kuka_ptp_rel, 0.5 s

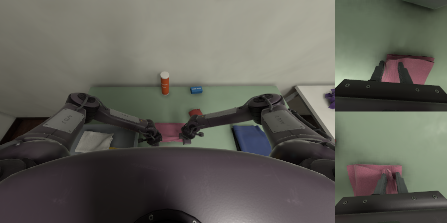R joints 60 26 -124 90 -38 -31 54, 331 -120 28, 10 1 -99, -99 -7 -10, 22. L joints 60 19 -127 91 -38 -40 70, 318 80 31, 20 1 -98, 98 7 20, 34. Torso joints 931. Base. Head 0 62. Camera 120 0 843, 47 0 -88, 0 -100 0

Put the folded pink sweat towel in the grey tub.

R: PTP_REL {A1 -0.36, A2 1.03, A3 -0.52, A4 2.33, A5 0.87, A6 -2.28, A7 0.20}
R: GRIP(21.7)
L: PTP_REL {A1 0.16, A2 -0.03, A3 0.33, A4 0.75, A5 -0.62, A6 -0.96, A7 0.39}
